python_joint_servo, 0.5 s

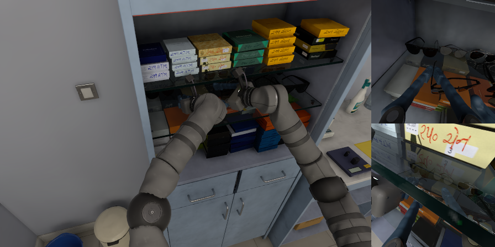R joints 92 13 -40 65 -150 78 145, 802 -40 91, 81 47 -34, 58 -73 36, 48. L joints 118 4 -102 50 -141 78 -138, 838 73 52, 89 18 -42, 20 -98 -1, 2. Camera 123 197 548, 74 -14 -65, -20 -98 -1
right.servo_j([1.601, 0.223, -0.704, 1.136, -2.612, 1.364, 2.527])
right.gripper.move(0.048)
left.servo_j([2.051, 0.075, -1.773, 0.868, -2.468, 1.356, -2.409])
left.gripper.move(0.002)

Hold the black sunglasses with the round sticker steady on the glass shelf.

right.gripper.move(0.044)
left.servo_j([2.040, 0.271, -1.695, 1.069, -2.397, 1.217, -2.492])
left.gripper.move(0.000)
